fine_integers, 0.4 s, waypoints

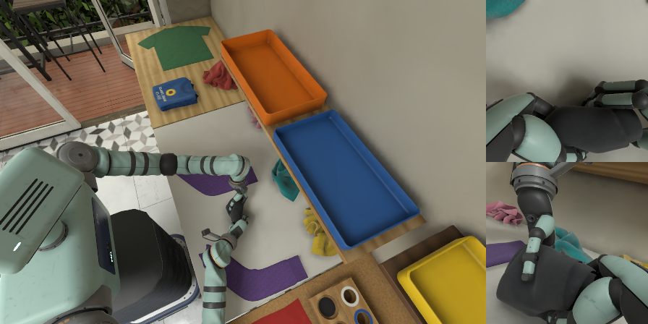R 500 -34 800, 21 55 -81, 95 8 30, 15, tips 13 24 104, 18 54 105, 4 51 105. L 496 9 817, -70 -40 -59, -65 2 76, 12, tips 13 -27 105, 18 -52 105, 3 -50 106. Base. Camera 403 -276 1696, 21 46 -86, 91 -40 1
50033,-3418,80036,-18064,-21545,-8548,1547,1257,2405,10431,1756,5357,10547,363,5066,10500,49600,904,81681,17000,-14348,-3925,1213,1268,-2650,10498,1798,-5211,10541,349,-5036,10552,0,0,0

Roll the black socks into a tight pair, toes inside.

50024,-3400,80022,-18061,-21547,-8547,1426,1272,2465,10427,1759,5346,10535,364,5083,10508,49206,962,82277,16999,-14340,-3921,2346,1244,-1880,10461,1738,-5954,10544,346,-5930,10555,7,-3,-1
